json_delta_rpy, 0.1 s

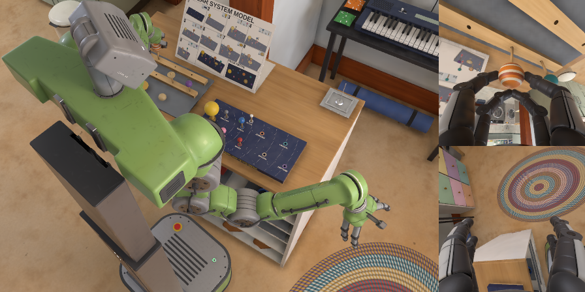R 378 -573 1076, 26 -33 -91, -96 6 -29, 126, tips 18 -74 147, 18 74 147, -18 74 147, -18 -74 147. L 551 549 964, 41 30 -86, -59 81 0, 38, tips 18 26 146, 18 -28 146, -18 -4 146, -18 5 146. Base. Camera -215 -575 2260, 36 37 -85, 67 -74 -3

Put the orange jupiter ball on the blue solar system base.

{"left": {"position": {"x": -0.5, "y": 0.2, "z": 4.6}, "grip": 0.18}}
